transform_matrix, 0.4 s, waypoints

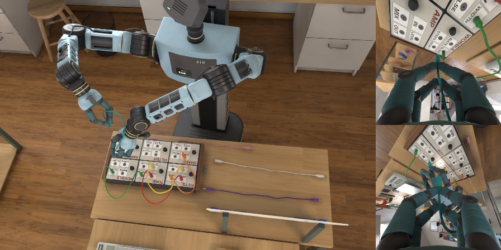R 457 -241 288, 34 57 -75, -86 51 -1, 1, tips 19 -8 131, 19 10 131, -19 6 130, -19 -5 131. L 522 -206 166, 34 -47 -81, 78 62 -3, 0, tips 19 6 131, 19 -10 131, -19 -6 131, -19 5 131. Base. Camera 965 296 1383, -45 -19 -87, -26 96 -8
right matrix: -0.374 -0.862 0.342 0.457 -0.645 0.507 0.572 -0.241 -0.666 -0.007 -0.746 0.288; gripper: 0.001; thumb: 0.019 -0.008 0.131; index: 0.019 0.010 0.131; middle: -0.019 0.006 0.130; ring: -0.019 -0.005 0.131
left matrix: -0.520 0.784 0.340 0.522 0.628 0.620 -0.470 -0.206 -0.579 -0.031 -0.814 0.166; gripper: 0.000; thumb: 0.019 0.006 0.131; index: 0.019 -0.010 0.131; middle: -0.019 -0.006 0.131; ring: -0.019 0.005 0.131
base: 0.000 0.000 0.000

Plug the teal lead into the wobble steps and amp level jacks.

right matrix: -0.448 -0.798 0.403 0.439 -0.600 0.603 0.527 -0.254 -0.663 -0.006 -0.748 0.214; gripper: 0.000; thumb: 0.019 0.001 0.127; index: 0.019 -0.004 0.125; middle: -0.019 -0.004 0.125; ring: -0.019 0.006 0.125
left matrix: -0.596 0.740 0.311 0.533 0.630 0.671 -0.390 -0.212 -0.498 -0.036 -0.867 0.118; thumb: 0.019 -0.001 0.127; index: 0.019 0.002 0.126; middle: -0.019 0.008 0.124; ring: -0.019 -0.008 0.124
